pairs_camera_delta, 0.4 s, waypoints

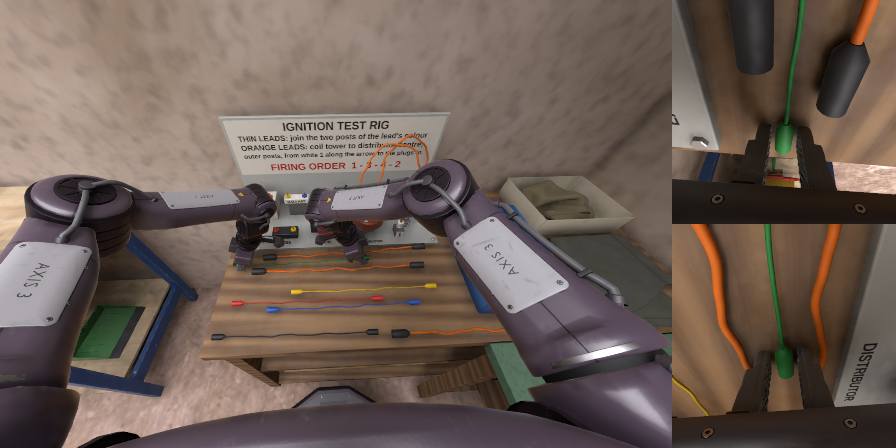R 90 111 745, 42 59 69, -6 -75 66, 22. L -307 129 728, -42 62 66, 6 75 -66, 22. Base. Head -3 48. Camera 645, 0 -67 -75

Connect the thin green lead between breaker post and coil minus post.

R: position x=+0 y=+1 z=+1 rotation rx=-0.1 ry=+0.0 rz=+0.0 grip=-22 | L: position x=+0 y=+1 z=+1 rotation rx=+0.0 ry=+0.2 rz=-0.2 grip=-22 | base forward=+0 left=+0 turn_left=+0.0
